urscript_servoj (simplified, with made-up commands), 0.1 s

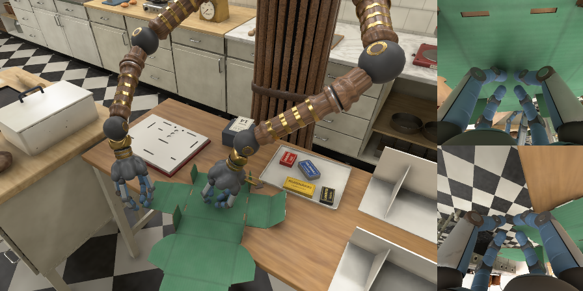R joints 46 61 -97 63 81 -49 -89, 836 -295 20, 29 33 -90, -27 93 25, 34, tips 0 -25 179, 25 -3 178, 1 28 181, -25 0 179. L joints 20 76 -121 79 81 -35 -59, 716 -47 26, 14 -35 -93, 58 78 -21, 29, tips 0 24 178, 22 1 178, 0 -25 179, -25 0 179. Torso joints 518. Base. Camera 1333 276 863, -69 -33 -65, -41 91 -3
right: servoj([0.8110, 1.0616, -1.6905, 1.0922, 1.4119, -0.8487, -1.5604])
right: rq_move(211)
right: set_thumb([0.000, -0.025, 0.179])
right: set_index([0.025, -0.003, 0.178])
right: set_middle([0.001, 0.028, 0.181])
right: set_ring([-0.025, 0.000, 0.179])
left: servoj([0.3419, 1.3315, -2.1170, 1.3814, 1.4210, -0.6104, -1.0325])
left: rq_move(217)
left: set_thumb([0.000, 0.024, 0.178])
left: set_index([0.022, 0.001, 0.178])
left: set_middle([0.000, -0.025, 0.179])
left: set_ring([-0.025, 0.000, 0.179])
set_torso([0.518])
set_base([0.000, 0.000, 0.0000])

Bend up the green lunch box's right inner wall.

right: servoj([0.8046, 1.0375, -1.6327, 1.0348, 1.5119, -0.8836, -1.6649])
right: rq_move(214)
right: set_index([0.025, 0.005, 0.178])
right: set_middle([0.000, 0.026, 0.179])
right: set_ring([-0.026, 0.000, 0.179])
left: servoj([0.3416, 1.3132, -2.1168, 1.3597, 1.4387, -0.6036, -1.0651])
left: rq_move(201)
left: set_thumb([0.000, 0.036, 0.184])
left: set_index([0.042, 0.005, 0.185])
left: set_middle([0.000, -0.026, 0.179])
set_base([0.000, 0.000, -0.0001])
